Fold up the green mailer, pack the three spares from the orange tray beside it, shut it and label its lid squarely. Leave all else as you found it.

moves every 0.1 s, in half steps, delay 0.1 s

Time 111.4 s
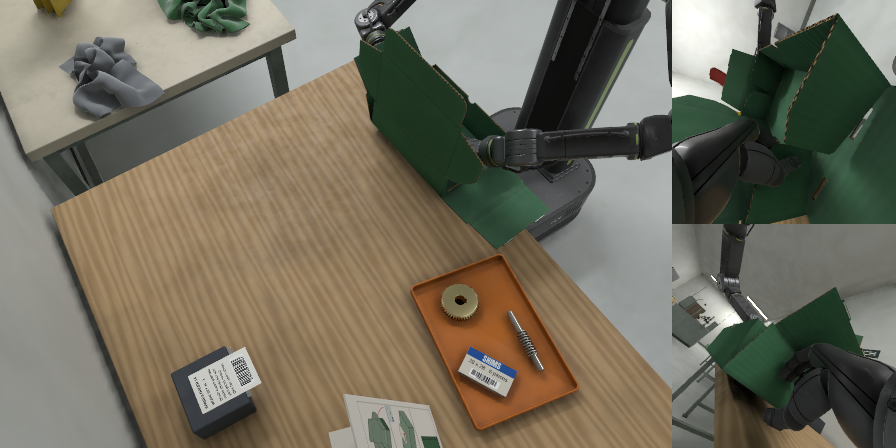C560 R523759498522555420514417447041t512513605i517563602m503569606r490568602l477570592e560732591 L549761435458589485551510414000t524461602i517455605m504462602r490465600l477453591e647700414

Ri500503503m500498500 L494492498514500485500
Rm500499500 L496492499511500488500
Ri500502501
hold
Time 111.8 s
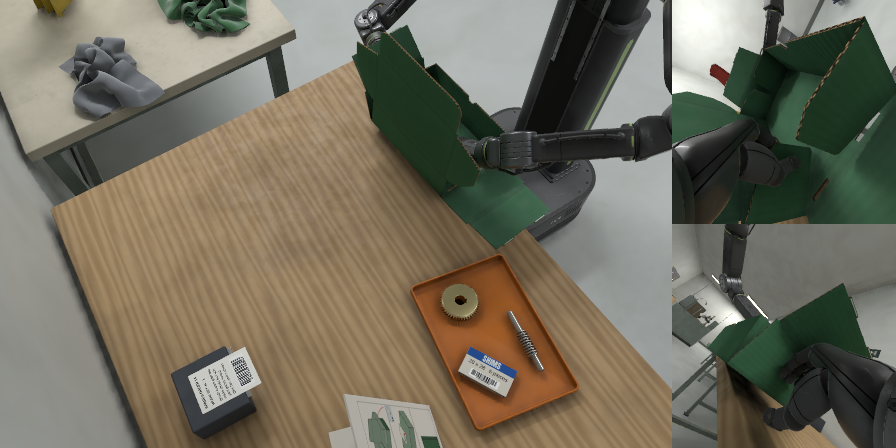C560 R523761498521556420514417446041t512512605i517565605m503566605r490568602l477569592e560732591 L548760434464593491551511415000t524461602i517455605m504462601r490465600l477453591e645700414

hold
hold
R495502514500502500500t500496500i501505500m500504500r500503500l500503500 L499500504497500498500
R487502528500504500500t500491500i501513499m500509500r500508500l500506500 L498502506494500495500
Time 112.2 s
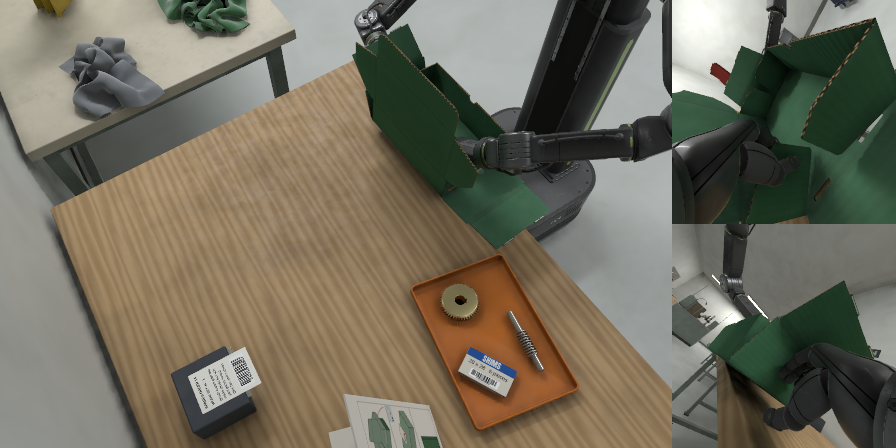C560 R523761498521556420514417446041t512512605i517566606m503566605r490568602l477569592e560732591 L548759434466594492552511415000t524461602i517455605m504462601r490465600l477453591e644700414

R478498543t500486500i501520498m500514500r500513500l500510498 L497504508490500493500t495469479m500505497
R469490552500504500500t500487500i500520498m500513500r500513500l501509497 L498506509487500490500
R465478556i500515498l500507497 L498506509487500490500e481490496
R464468558i500509498 L498506506487500490500
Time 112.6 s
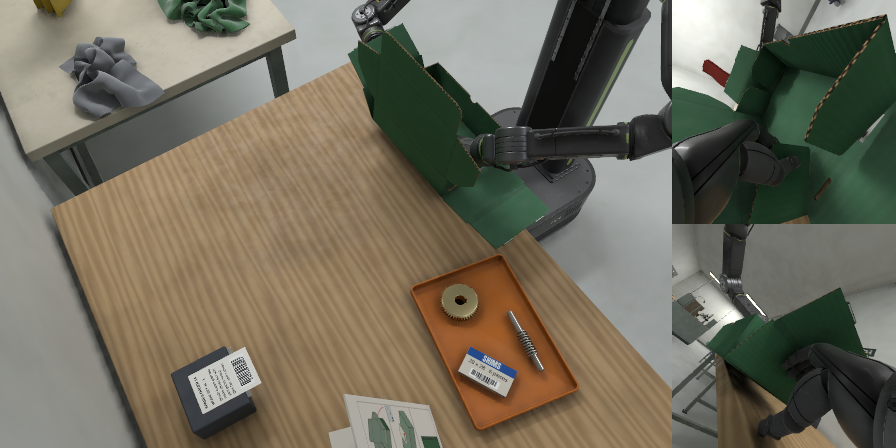C560 R520760503520556419513417446070t512500605i518584605m503580605r490580603l477579590e559731594 L548760435469594487552505415000t524460602i517455605m504462601r490465600l477453591e642699413

R468460553t500498500i500503499
R470458547i499500500
R478470536i499499500 L502502501
R485484526i500497501
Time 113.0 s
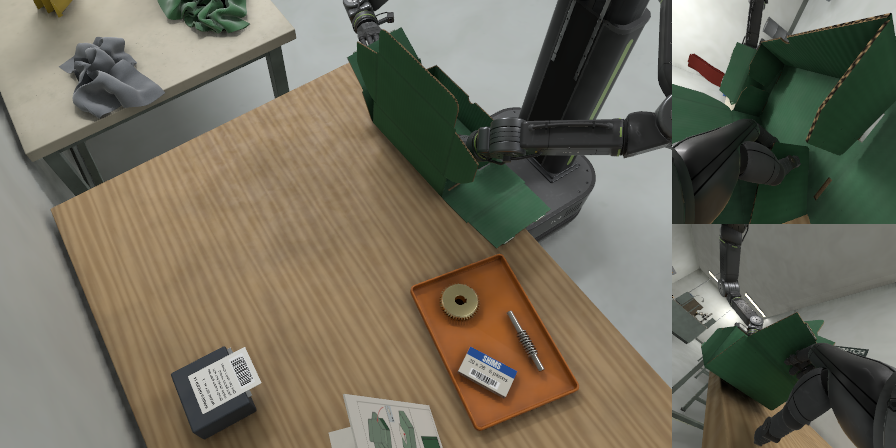C560 R515756511519556419513417445079t512495605i518591603m503583605r490584602l477582589e557727600 L547760435473595482552499414000t524460602i517455605m504463601r490465600l477453591e640698413

R494494515i500496500
Ri500496500
Ri500497500
Ri500498501
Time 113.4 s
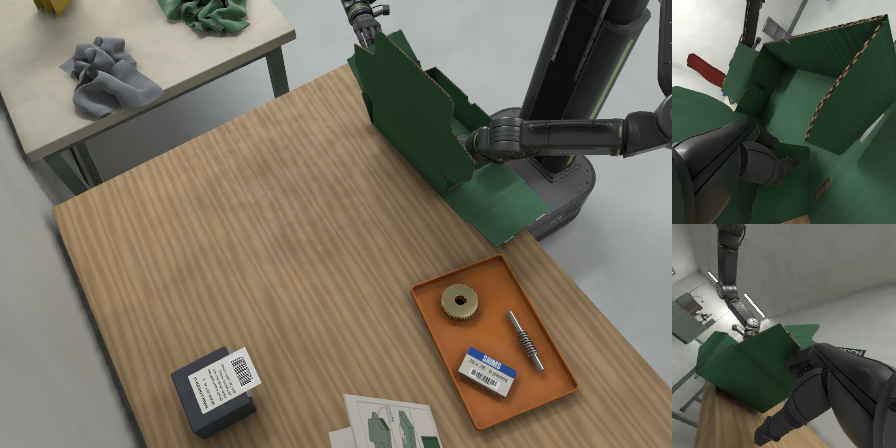C560 R512753515519556419513417446077t512495605i517586604m503583605r490584602l477582589e556726601 L547760435473595482552498414000t524460602i517455605m504462601r490465600l477453591e640698413

hold
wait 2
Ri500499500
R504498501
hold
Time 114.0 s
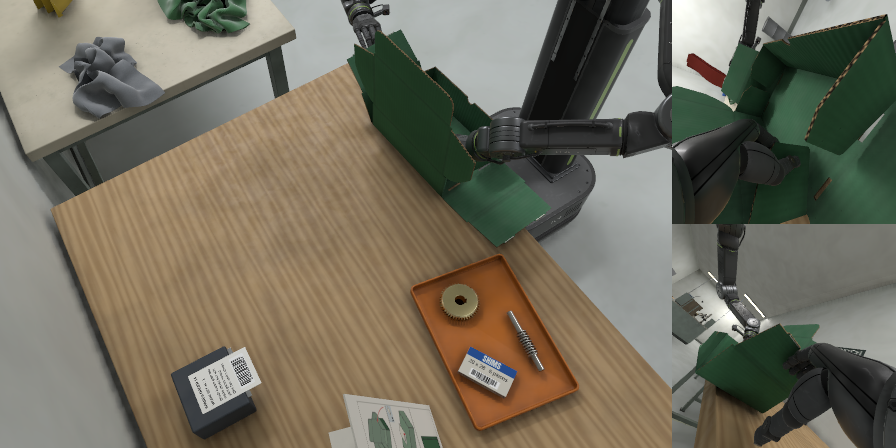C560 R512753516519556419513417446075t512495605i517583605m503583605r490584602l477582589e556726601 L547760435473595482552498414000t524460602i517455605m504462601r490465600l477453591e640698413

hold
hold
R508486489 L503504500
R516476475500498500500 Lt495471480m500505497
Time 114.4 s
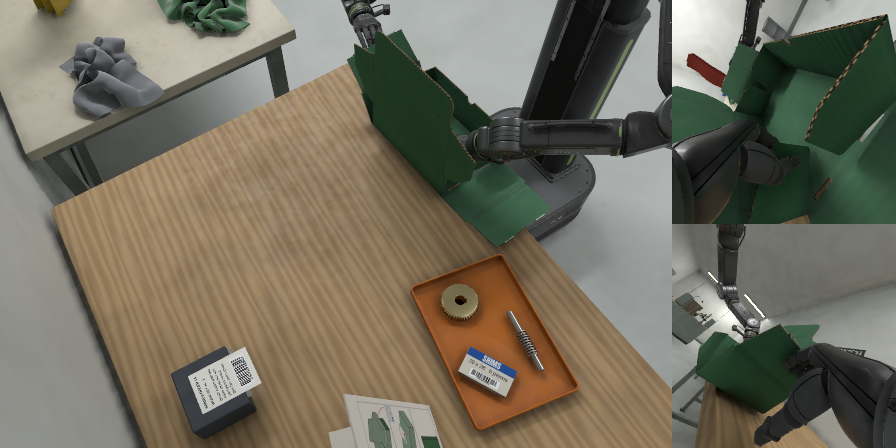C560 R512753516519556419513417446075t512495605i517583605m503583605r490584602l477582589e556726602 L547760435473595482552498414000t524460602i517455605m504462601r490465600l477453591e640698413

R522468464 L503506500
R526466459e506506492
R528468456499498502500
R530472453499498502500
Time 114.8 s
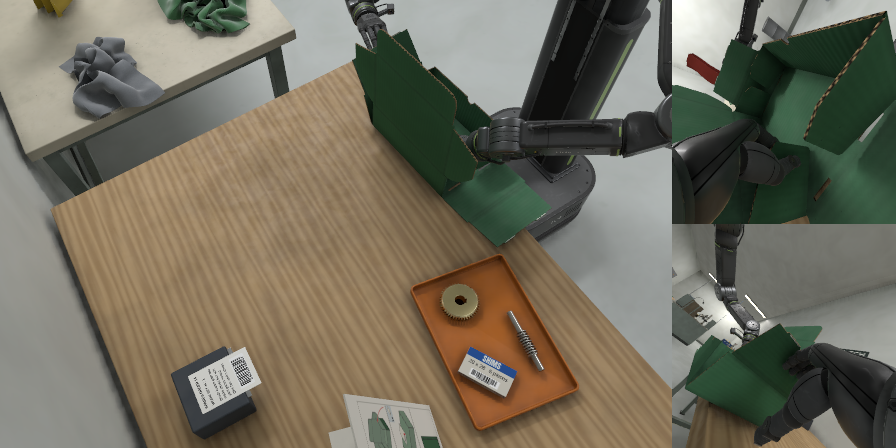C560 R516748510520556420513417445075t512495605i517582605m503583605r490584602l477582589e557726602 L547761435473595482552498414000t525460602i517455605m505462601r490465600l477453591e640698413

R534478451500496500500
R534482448
R537490448500496500500i501502500
R534494448499496502500
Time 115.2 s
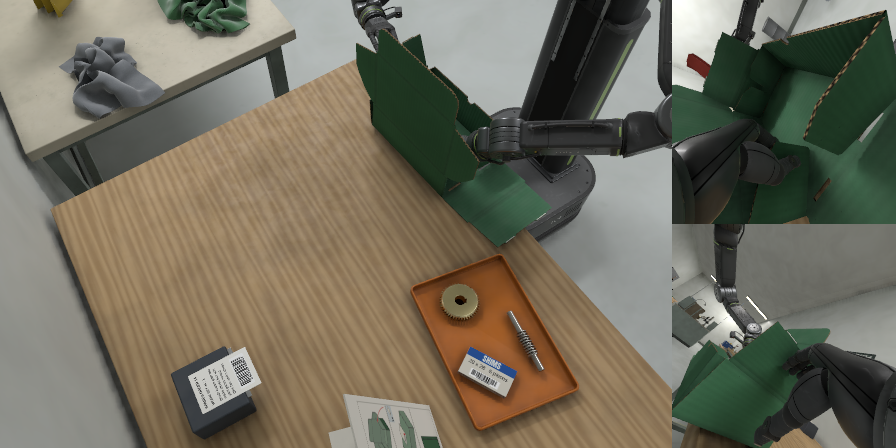C560 R521745502522556420514417446075t512495605i517582605m503583605r490584602l477582589e557727600 L547761435473595482552498414000t525460602i517455605m505462601r490465600l477453591e640698413

R533500450499496502500
R533506450500496500500
R532508451500496500500
R529508454500496500500
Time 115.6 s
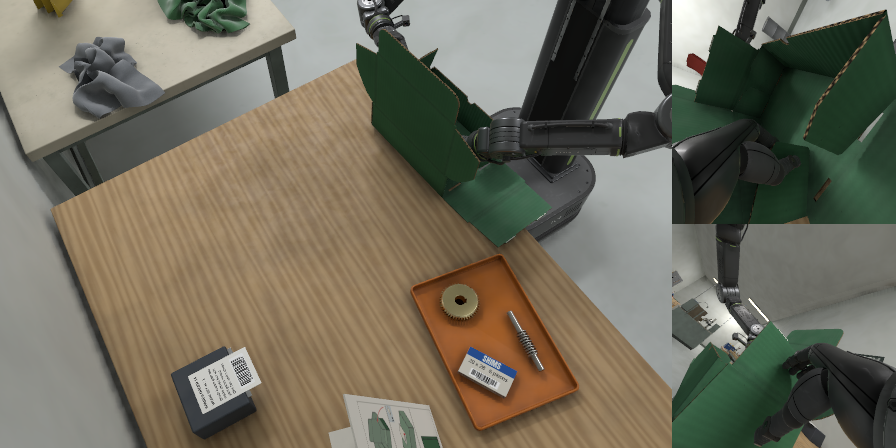C560 R526745494523556420515417446076t512495605i518583605m503583605r490584602l477582589e557729595 L547761435473595482552498414000t525460602i517455605m505463601r490465600l477453591e640698413

R521506468
R513504482 L502502501
hold
hold
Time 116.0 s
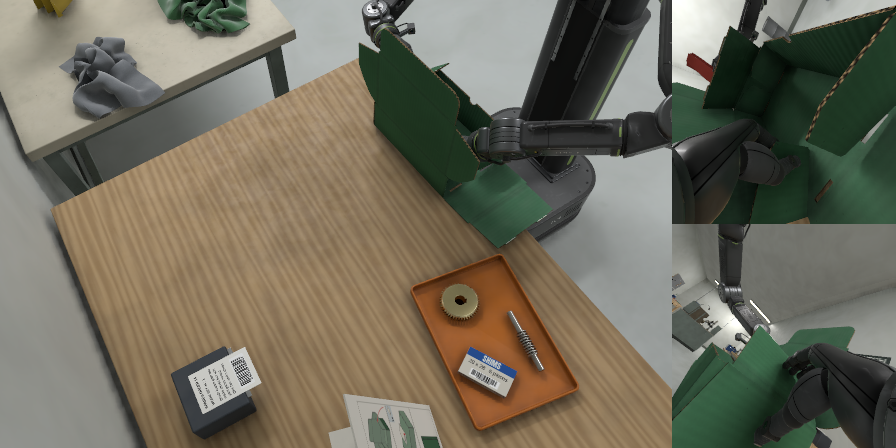C560 R529746489525556421516417447076t512495605i518584605m503583605r490584602l477582589e558730592 L547761435473595482552498414000t525460602i517455605m505463601r490465600l477453591e640698413

Ri499500500
hold
R504502495508496503500t500504500i500495500m500495500r500496500l500496502 L502500501
R507504490522490507500 L500498500
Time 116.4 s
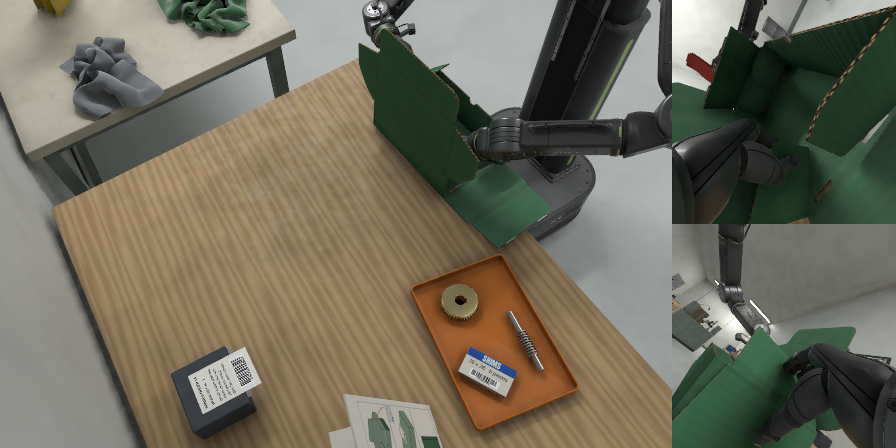C560 R529746489525556421516417447076t512495605i517583605m503583605r490584602l477582589e558730592 L547761435473595482552498414000t525460602i517455605m505463601r490465600l477453591e640698413

R507508488533486512500i500495500m500495500r500496500l500496502 L500496500
R506510489541484516500t500503499i500495500m500495500r500496500l500495502e441468498
R503512492542482517500i500495500m500495500r500496500
R502512497544482518500t500504500i500494500m500495500r500496500l500495501
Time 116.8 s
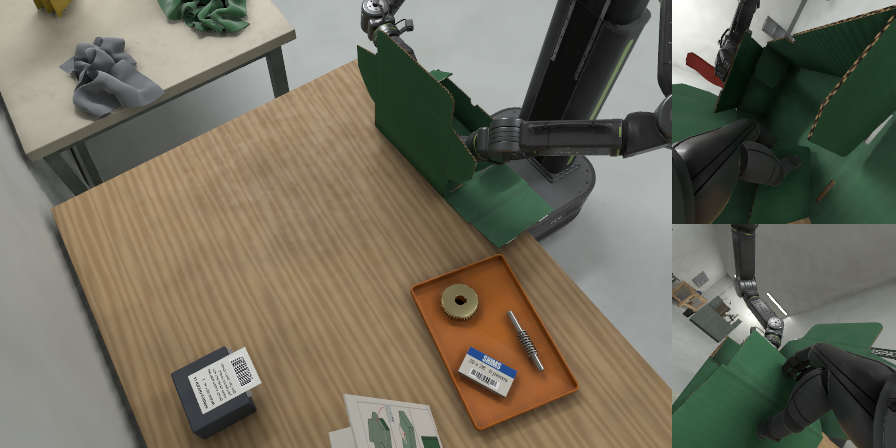C560 R530748487526570434526429435065t512501605i517578605m503577605r490578602l477576591e551727592 L547761435474595481552498415000t525460602i517456605m505463601r490465600l477453591e639698413

R500514500543480520500t500506500i500494500m500495500r500496500l500496500 Lm499505496
R496516502544480521500t500506500i500494500m500495500r500496500l500497500
R497516500542482521500t500505500i500494500m500495500r500495500l500497499
R497518500539484522500t500505500i500494500m500495500r500495500l500496500 Lm500504498
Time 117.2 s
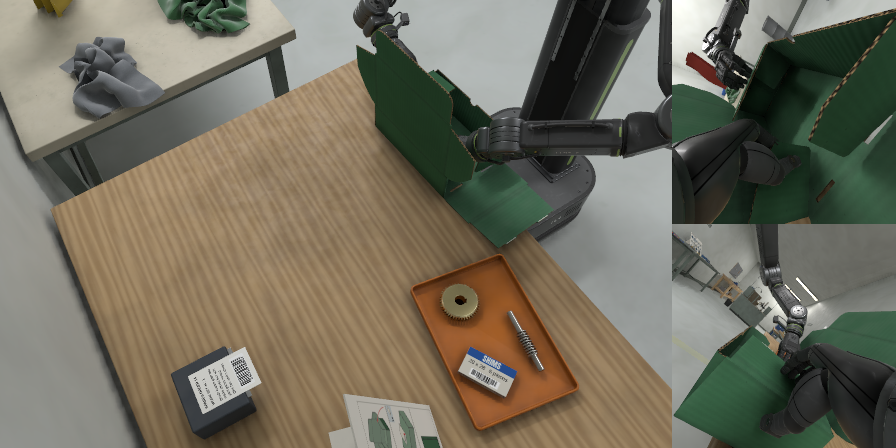C560 R530751487524586455541449424055t512507604i517572605m503575605r490573602l477570592e541721590 L547761435474595482552498415000t525460602i517455605m504463600r490465600l477453591e639698413

R498518499537488520500t500505500m500495500r500495500l500496500
R498520496534492521500t500505500i501500500m501500500r500495500l500495500
R498520493534496521500t500504500i500501500r500495500
R498522493533498520500t500504500m500502500r499500500l500496500
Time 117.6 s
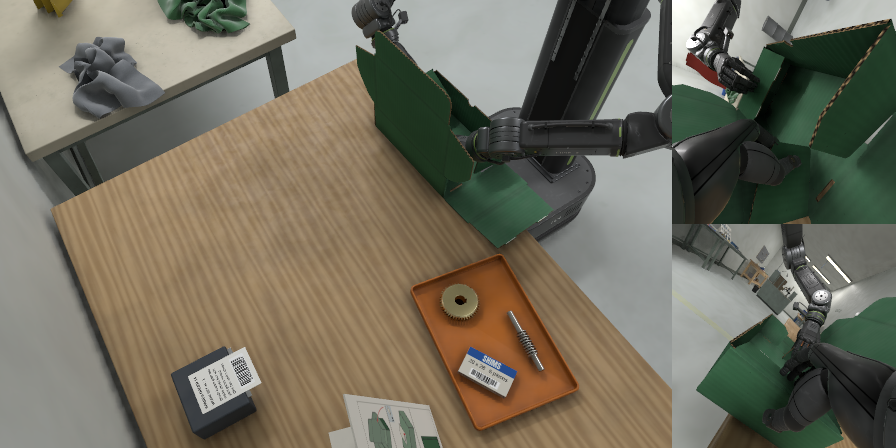C560 R529754487515596475550471419046t512512604i518570605m503572605r490568602l477564592e535716585 L547760435474595482552498415000t525460602i517455605m504463601r490465600l477453591e639698413

R499524492531500518500t500504500l500495500
R499522492528500516500t500504500l500495500
R502520491524500515500t500504500l500495500
R500520493522500514500t500504500l500501500
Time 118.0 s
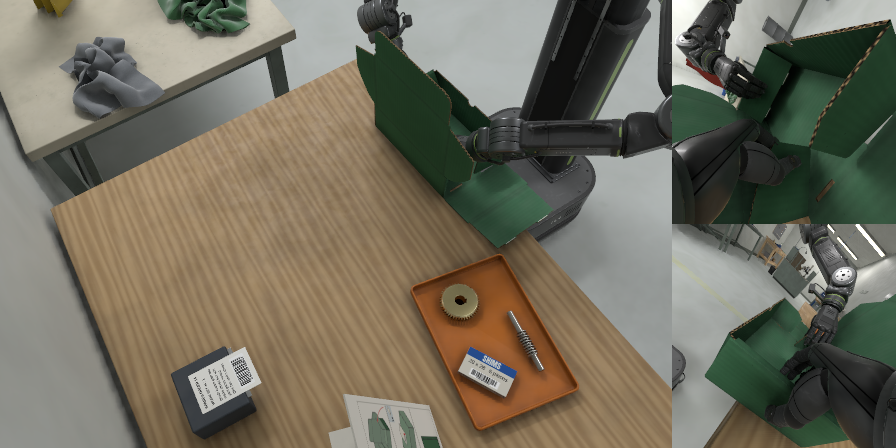C560 R529758486505600492553490416043t513517604i517571605m503574605r489569602l477560592e531714580 L547761435474595482552498415000t525460602i517455605m504463601r490465600l477453591e639698413

R502518494520500513500 Lt493471480
R501516496517500510500t500503500
R500512497t500505499i500496500m500498500r501499500l500507500
R500510500506500505500t500506498i500495500
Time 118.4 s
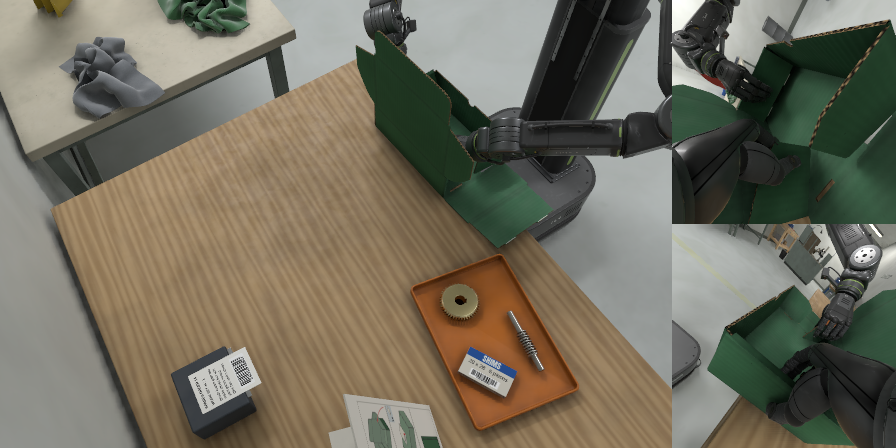C560 R528761486498600502553503415040t513519605i517571605m503574605r489569602l477562592e530713575 L547761435474595482552498415000t525460602i517455605m504463601r490465600l477453591e639698413

R502508501t500507498i500495500m500497500
R502506501t500507499i500496500r500498500l500501500
R502506501t501508499i500496500m500498500
Rt501509498i500496500m500498500r500498500
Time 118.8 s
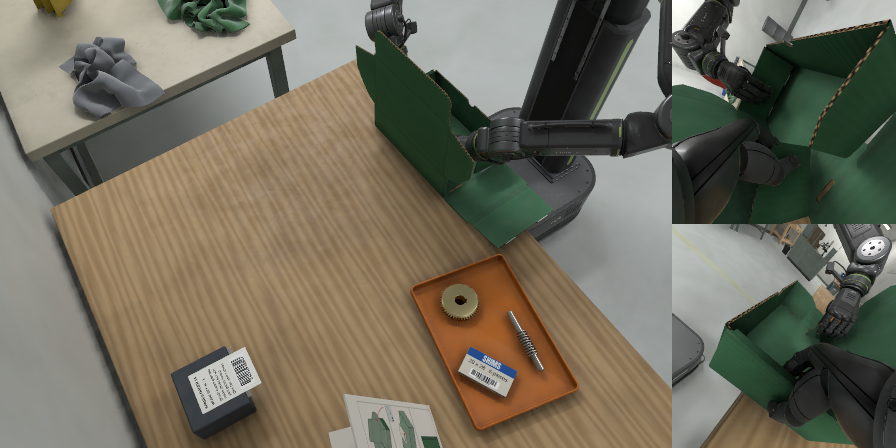C560 R528762486497600504553506415035t513521604i517568605m503571605r490568602l477568592e530712574 L547761435474595482552498415000t525460602i517455605m504463601r490465600l477453591e639698413

R502504501t501511498i500495500m500497500r500498500
R502504501t501512497i500494500
R503504502t501513497i500494500m500497500r500498500
Rt501514496i500493499r500498500
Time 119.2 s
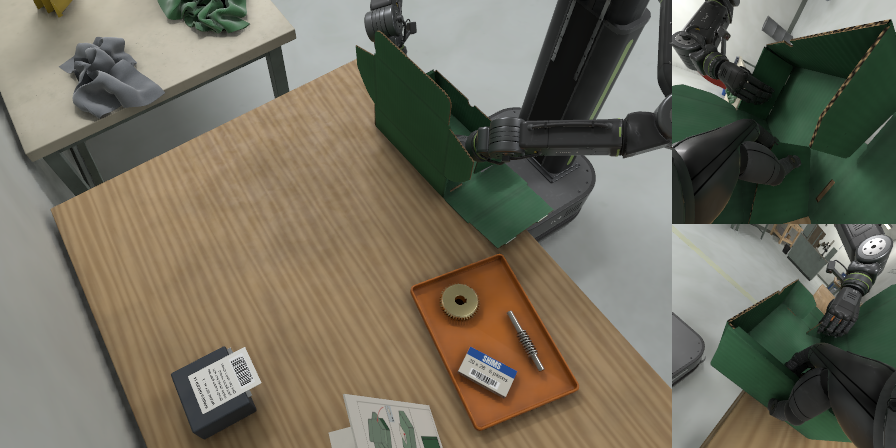C560 R528762486497600505553506415030t513524604i518565605m503568605r490566602l477568592e530713574 L547761435474595482552498415000t525460602i517455605m504463601r490465600l477453591e639698413

Rt501515496i500493499m500497500r500498500
R503502500t502516495i500492498m500497499r500497500
R502502501494500495500t502516495i499492498m500497499
R499498504483500490500t502516494i499491498m500497499r500497499
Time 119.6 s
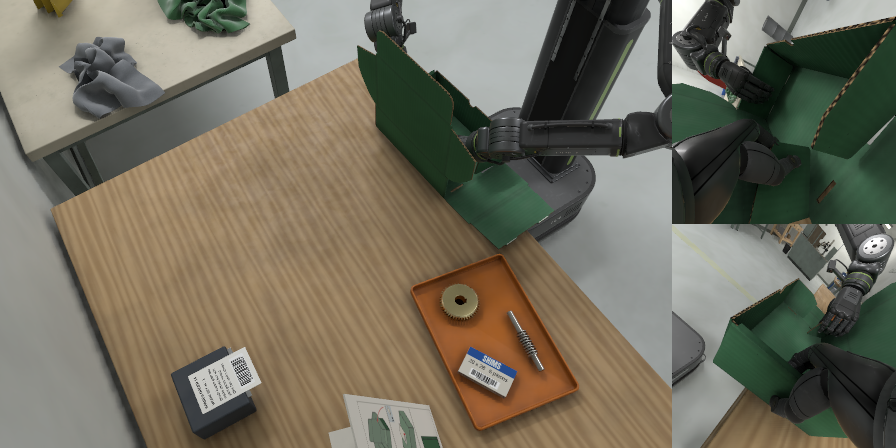C560 R528763486496600505553506415023t513527603i518562605m503565605r490563602l477568592e530713575 L547761435474595482552498415000t525460602i517456605m504464601r490465600l477453591e639698413

R498496506475500484500t502517494r500497499
R497496508469500482500t502518494i500490498
R497496508467500480500m500497500l500499500
R497496508467502480500t502518493i500488498 Lt492471481
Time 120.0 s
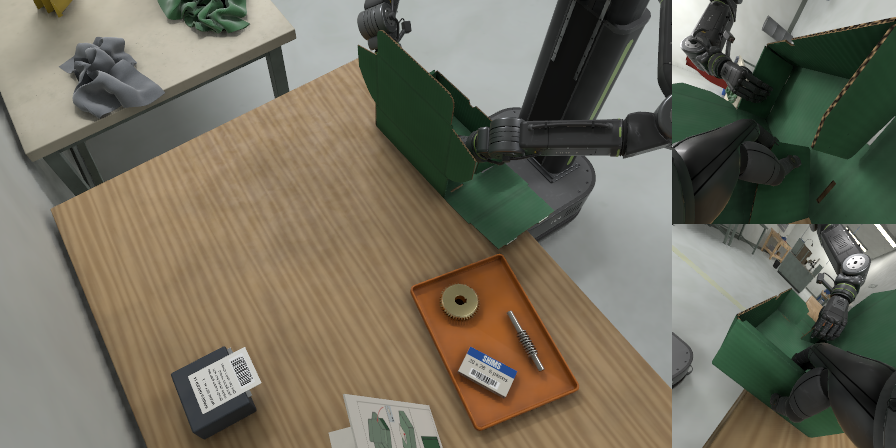C560 R527762487505600492553491416020t513530603i518562605m503563604r490563602l477567592e532714578 L547761435474595482552498415000t525460602i517456605m504464601r490465600l477453591e640698413

R497496508472502484500t502519492i500487497m500495499r500496499
Rt502520492i499486497l500499500
Rt502521491i499485496m500494498
Ri499484496
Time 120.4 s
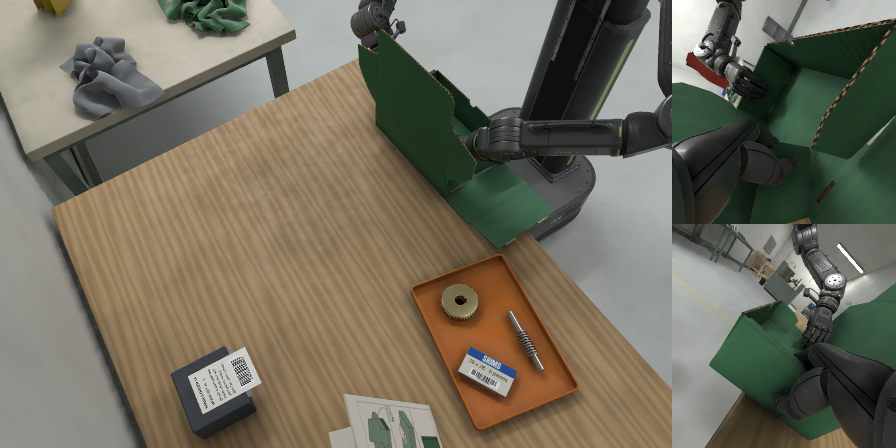C560 R527762487513597479551475418018t513531603i518562605m503563605r490563602l477566592e534716582 L547760435474595482552498415000t525460602i517456605m504464601r490465600l477453591e640698413

Rt502522490i500483495m501493498r500495499l500499500
R502498501498500499500
Rt502523489i499482495
Rt502524489m500492498r501494499l500499500
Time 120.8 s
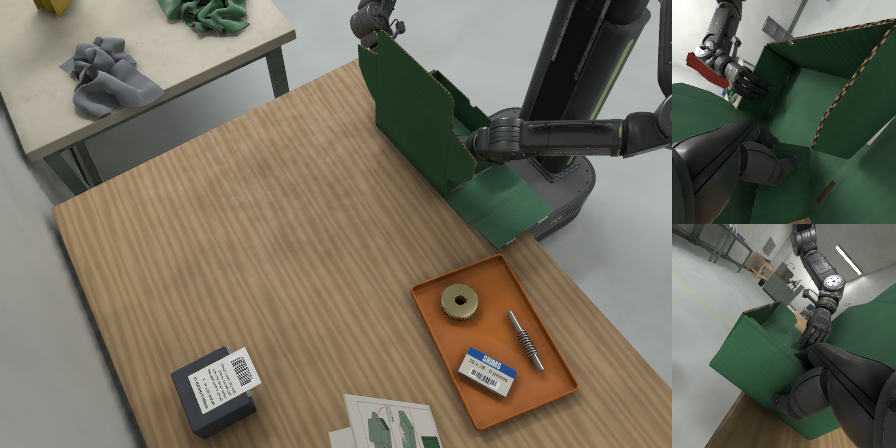C560 R527762487513597479551475418018t513532603i518561605m504563605r489563602l477565592e535716582 L547760435474595482552498415000t525460602i517456605m504464601r490465600l477453591e640698413

Rt502525488i499481495
Rt503525487i500482494l500499500
Rt503526486i500482494m500493497r500494499l499498500
hold
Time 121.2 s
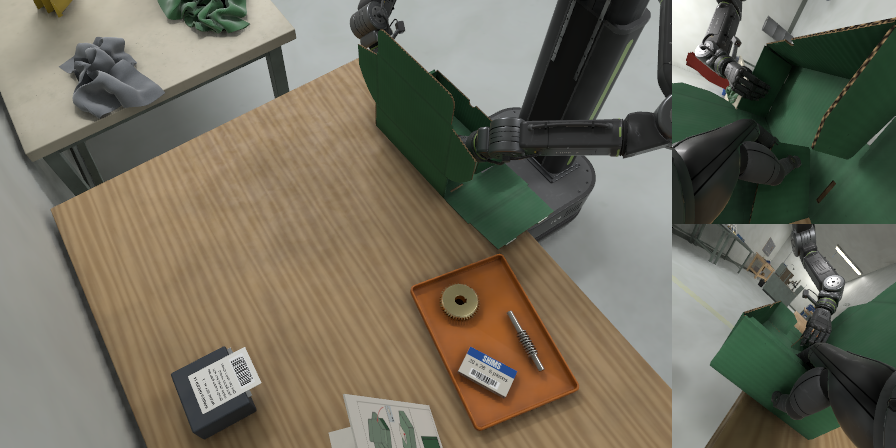C560 R527762488514597478551475418014t513533603i518559605m504560604r490561602l477565592e535717583 L547760435474595482552498415000t525460602i517456605m504464601r490465600l477453591e640698413

Rt503529484i499480493m500492497r500494499l500498500
Rt504530483i499480493l501498500
Ri500480493m500492498r500494499l501498500
Rl500498500
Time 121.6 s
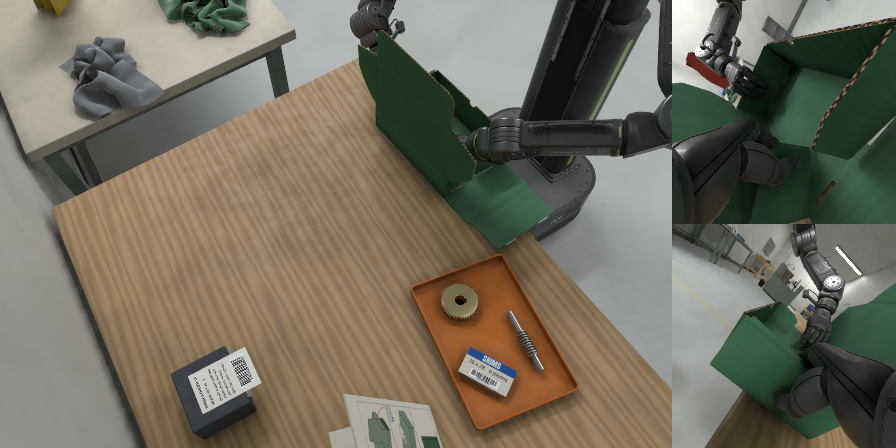C560 R527762488513597478551475418011t513534602i517556604m503558603r490559602l477563592e535717583 L547761435474595482552498415000t525460602i517456605m504464601r490465600l477453591e640698413

Rr500495499l500498500
Rt503530482r501495499l500498500
hold
hold
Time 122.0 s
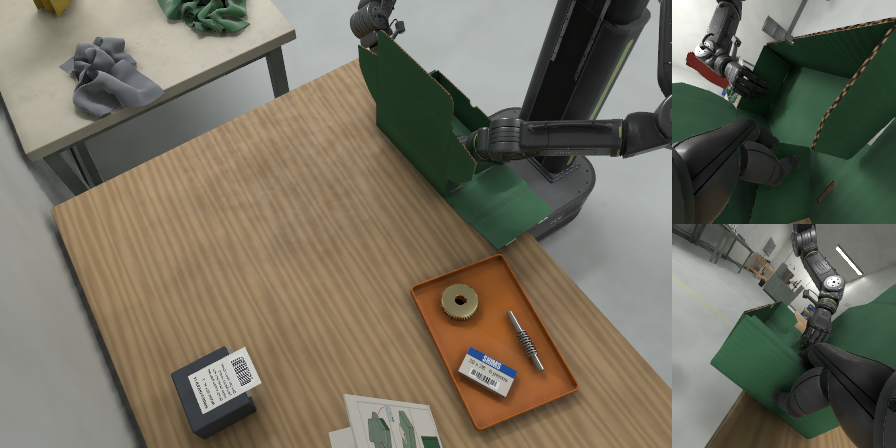C560 R527762488513597478552475418009t514534603i519555604m503556603r490557602l477562592e535716583 L547761435474595482552498415000t525460602i517456605m504464601r490465600l477453591e640698413

hold
Lt491470480i499522488m500502498
R501496498
R501494498
Rt502529483r500496499l501497500
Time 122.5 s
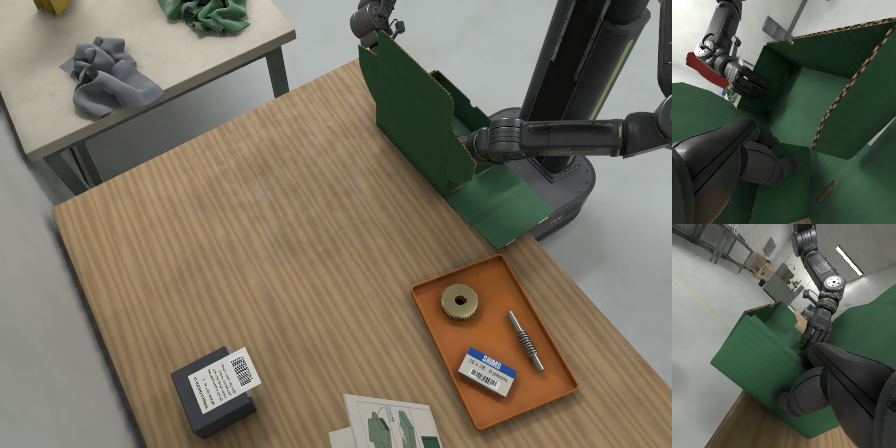C560 R527762488513597479552475418008t514534603i519554604m503556603r490556602l478562592e535716583 L547761435474595482552498415000t525460602i517456605m503464600r490465600l477453591e640698413

Ri498485494m501496498r500496499
hold
Rr500496499l500498500
R502498501492500494500
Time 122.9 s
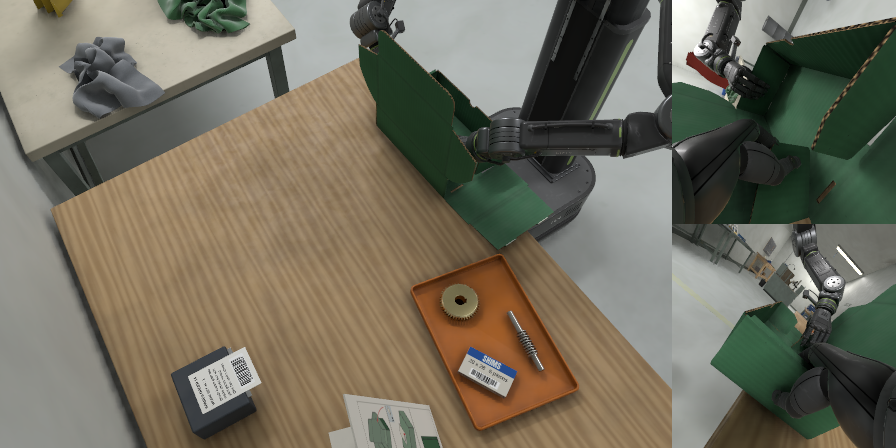C560 R527761488513597479552475418008t513534603i517554604m504555603r490556602l478561591e534716582 L547761435474595482552498415000t524460602i517456605m503464600r490465600l477453591e640698413

R502498501486502492500
R502498501486502492500
Rm500497499
Rr500496499
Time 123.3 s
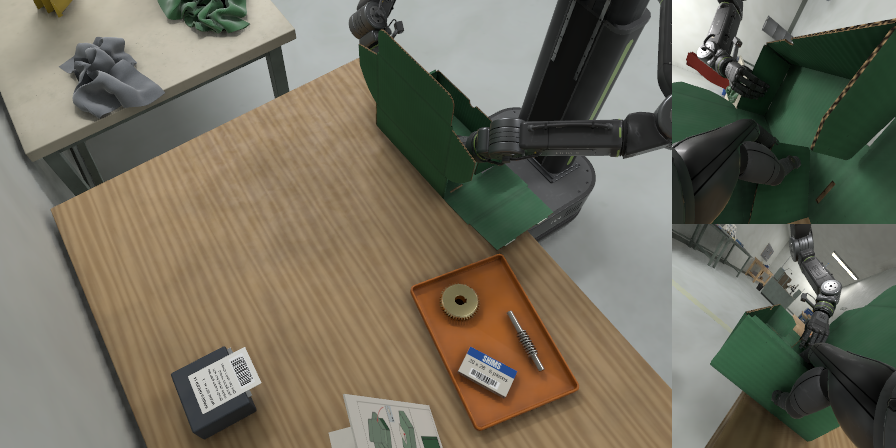C560 R527761488515596476552471419008t513534603i517553604m504555603r490555601l478562591e535717583 L547761435474595482552498415000t524460602i517456605m503464600r490465600l477453591e640698413

R500496500495502496500
hold
Rr500497499
hold
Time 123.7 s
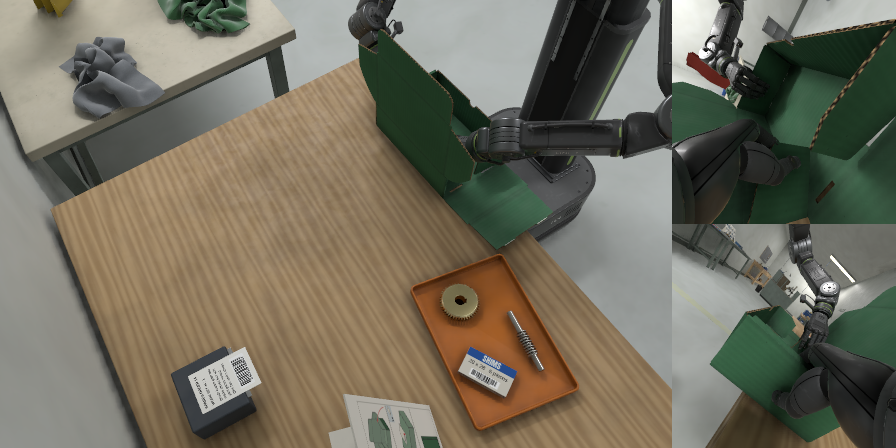C560 R527762488516595474551469420008t513534603i517553604m504555603r490555602l478562591e536717583 L547760435474595482552498415000t524460602i517455605m503463600r490465600l477453591e640698413

R501498498500504500500t501526486i500488495m500499499r501498499
R502502497506504505500t501524488i500489496
R502508497516504509500t500522489i500490496m499500499l500498500
R504512495523504512500t500520490i500491497m499500500
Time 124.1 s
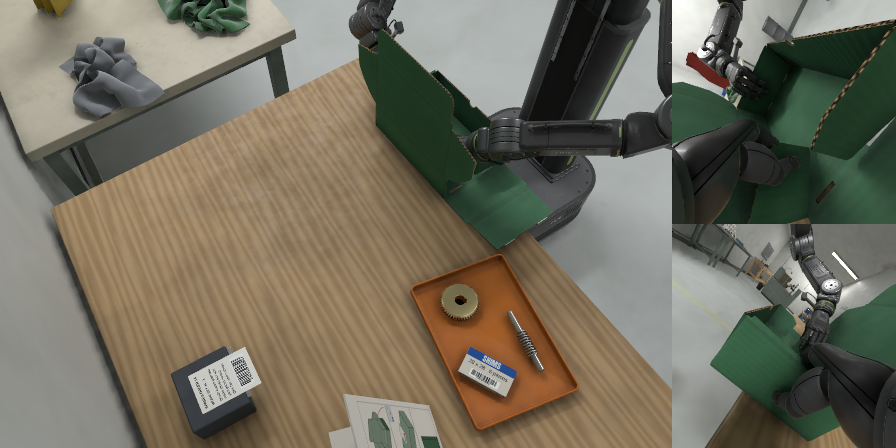C560 R527762488514596477552473419008t513534603i517553604m504555603r490555601l478562591e535717583 L547761435474595482552498415000t524460602i517456605m503463600r490465600l477453591e640698413

R505516496526504515500t500520491
R505520496526504515500t500518492
R502520497520504513500t501517493i500491497
Rt501516493r500498500l499499500
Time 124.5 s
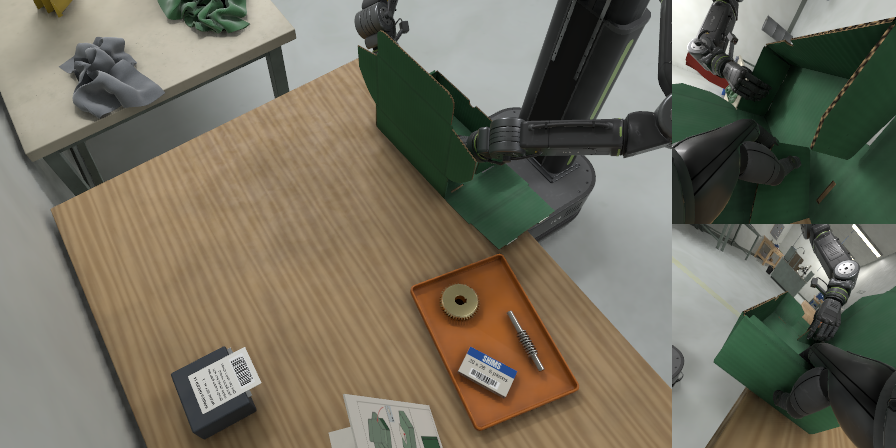C560 R527763488506599490551488415008t512535602i517554604m503556603r490556601l478560591e533715581 L548761435474595481552498415000t524460602i517456605m503464600r490465600l477453591e639698413

Rt504520490
Rl499499500 Lt491470479i499523487m501502499
Ri500491497l500499500
hold
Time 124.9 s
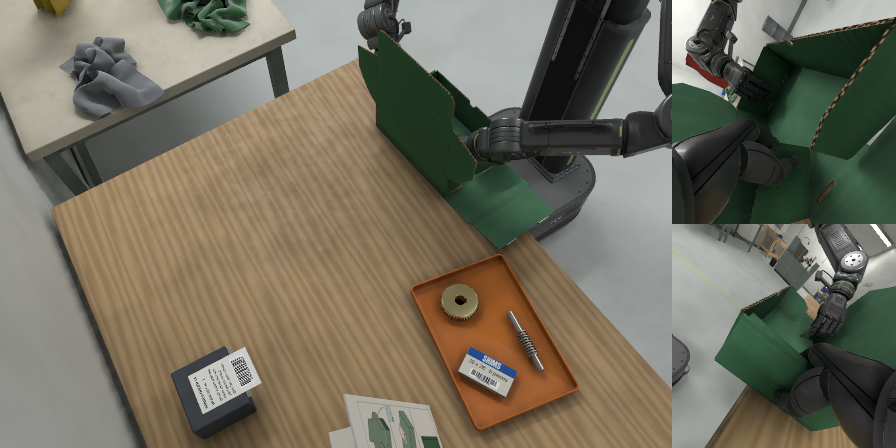C560 R527764488503600493551492414008t513535602i517555604m503557603r490557602l477559591e532714579 L548761435474595481552498415000t524460602i517456605m504463600r490465600l477453591e639698413

R503512500t504523488i500488497m501498500r500496499l500498500
R503508500t505529482i500485495m501496499
R503504500t505530481i500484494m500495499r500495499l500498500
R503502500l500498500
R504498498t505527482l500498500
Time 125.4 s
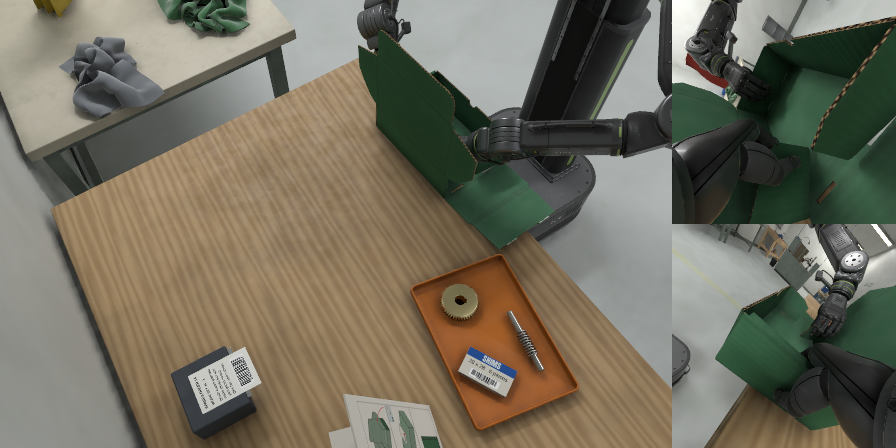C560 R527764488503600494551493414004t513538601i518553604m504555603r490555602l477558591e532714580 L548761435474595481552498415000t524460602i517456605m504463601r490465600l477453591e639698413

hold
R504498498
hold
R503498500l500499500
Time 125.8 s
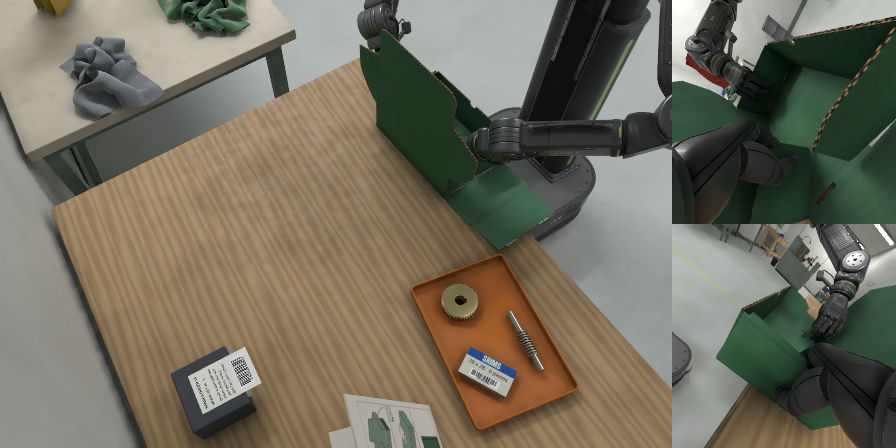C560 R527763488503600494551493414004t513538601i518553604m503555603r490556602l477557591e532714580 L547761435474595481552498415000t524460602i517456605m504464601r490465600l477453591e640698413

hold
R503498500
hold
Lm500501500
Rm501496498r500496499
hold
R503502500t503521488i498489496m500499499r500497499
R503508500t501514493i498493498m500501500r500498499
R504512498t501510496i499496499m500502501
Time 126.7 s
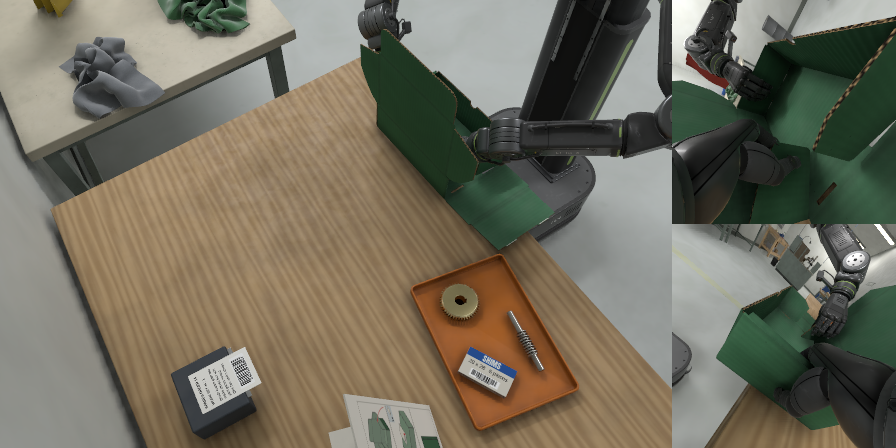C560 R527763488503600494551493414004t513537601i518553604m504555603r490555602l477557591e532714580 L547761435474595481552498415000t524460602i517456605m504463601r490465600l477453591e640698413

R504518498t500507497i500498499l500500501
R504522498t500505498i500499500m500503501r500499500
R503524500t500504498i500500501
R503520500t501504499i500501500m499503500r500501500l500500499
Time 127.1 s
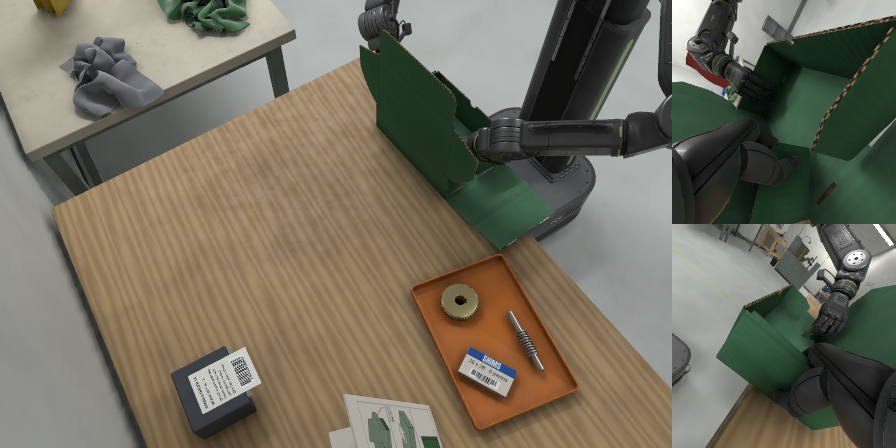C560 R527765487503600494551493414008t512535602i517553604m504557604r490555601l477558592e532714579 L548761435474595481552498415000t524461602i517456605m504463601r490465600l477453591e640698413

R502520501
R502522501t501505499
R502524501t501505499
R502526504i500501501
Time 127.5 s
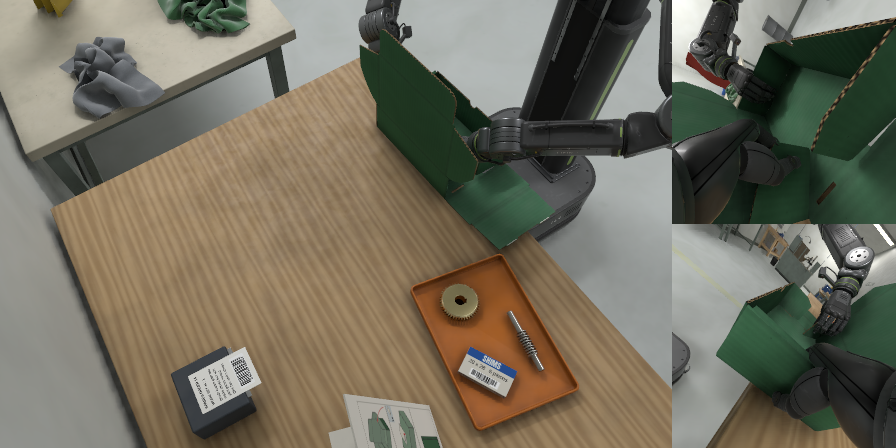C560 R527766487503600493551493414012t512533603i517554604m503560604r490556601l477558591e533715579 L548761435474595481552498415000t524460602i517456605m504463601r490465600l477453591e639698413

R502526504
R502526504t501506498
R502528504t501506498
Rt501506498
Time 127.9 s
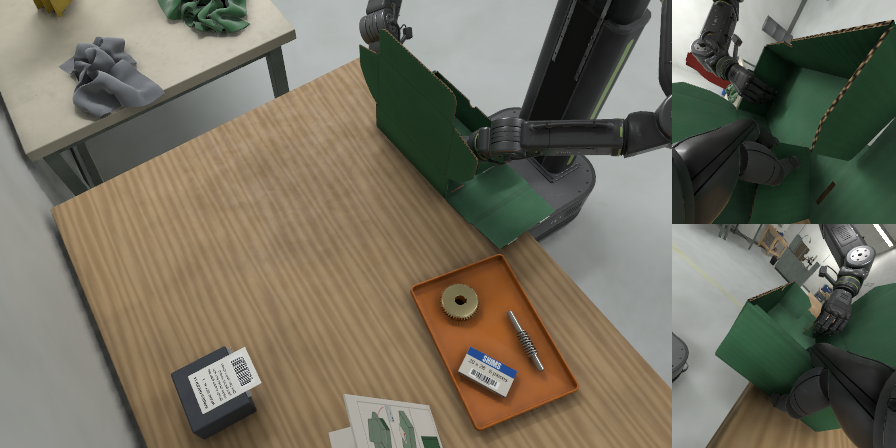C560 R527767487502600493551493414014t512531604i517555605m503560604r490556601l476558591e533715578 L548761435474595481552498415000t524460602i517456605m504463601r490465600l477453591e639698413

Lm500502498
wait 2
R502524504511498498500t502516494i500495498m500498500r500499500 L508498503502496504500t496483492i500512495m500501500
R503522502519496504500t504528486i500488496m501494499r500498500l501499500 L516496502502492507500t499500500i500501500m500500501
R504518501528494509500t505535479i500485494m501492498r500496499 L523494500502492507500t500501500i500499500m500499500r500499500l500499500
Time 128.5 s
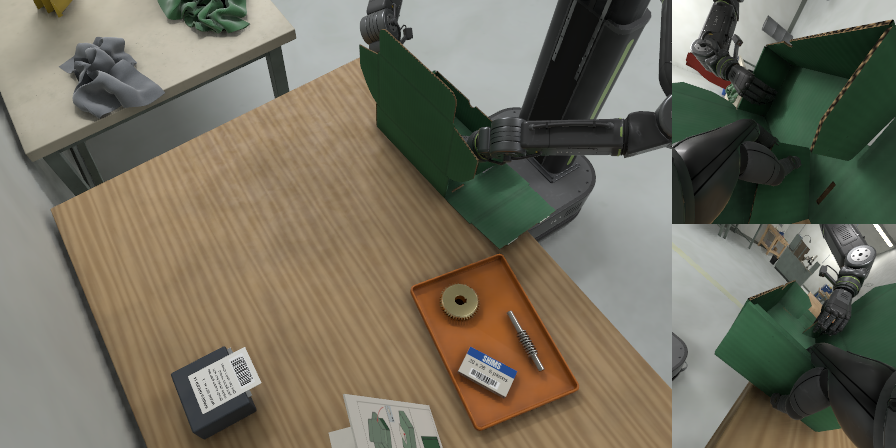C560 R527767487501600493551493414013t513531603i517554604m503560604r490556601l476558591e533715578 L548761435474595481552498415000t525461602i517456605m505463601r490465600l477453591e640698413

R508516499533492512500 L524492495502494504500t499500500i499498500m500498500r500498500l500498500
R508512496532494511500t505533478i500486494m500495498r500497499l501499500 L523492490t499500499i499498500m500498500r500497500l500497500
R508510496527494510500t506532479 L522490487t499501499i500497500m500498500r499496500l500496500
R506508499520496507500 L522488487t494509500i500492499m500490501r499485502l500492500
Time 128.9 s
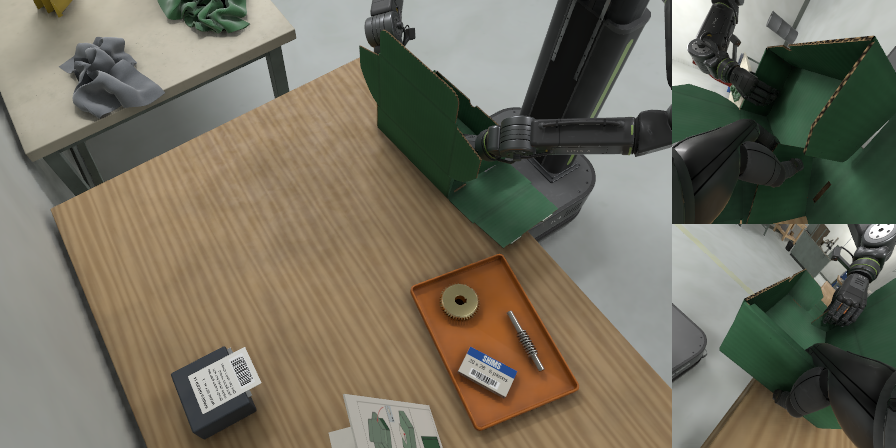C560 R527767487493600507554510416004t513536602i518551603m504553603r490554601l477557591e530713573 L551760435472594481556500417000t525464603i517453605m505460602r490463599l477451591e645696412

Rt505532479l500499500 L522488487t490519501i501487500m500483501r499482502l499490501
Rm500497500r500498500 L523490490t489523501i500483500m500477502r499477502l500486501
Rl500499500 L523492492t493520501i500482500m499481502r500478501l500481500
L527494500t497518501i500482500m499481502r501483501l500483498
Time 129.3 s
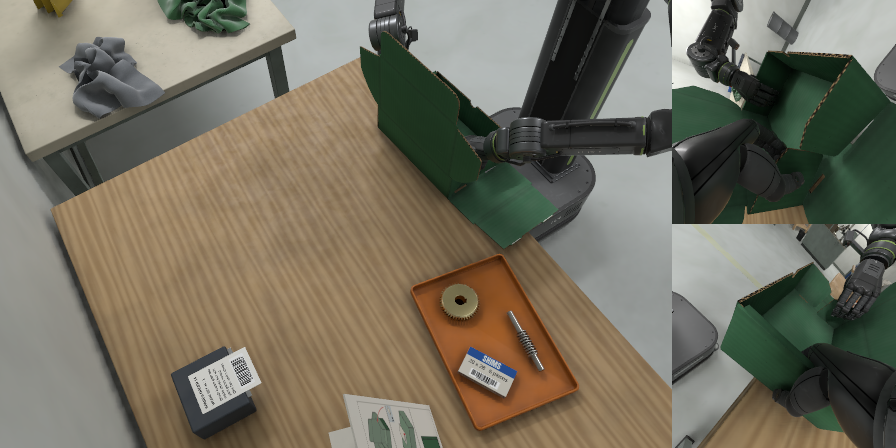C560 R527767487490598514555517418004t513536602i519551603m504553602r490553601l477555591e530712570 L555758432472594481556500417027t516481604i517440605m505443604r489444602l476439592e648694411

L533494510t499517500i501483500m499481501r501482500l501486496
L541496518r500487500l501492497
L549498522m499492500r500491499
L549500514
